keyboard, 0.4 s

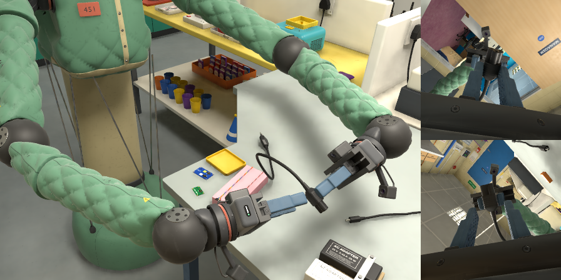R 147 470 488, 93 0 36, -19 85 50, 40. L 197 466 512, -78 18 -60, 18 -85 -50, 23. Camera 639, 0 57 82, 100 0 0

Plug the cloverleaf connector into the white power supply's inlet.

R> d19 r2 w8 x4 L> x23
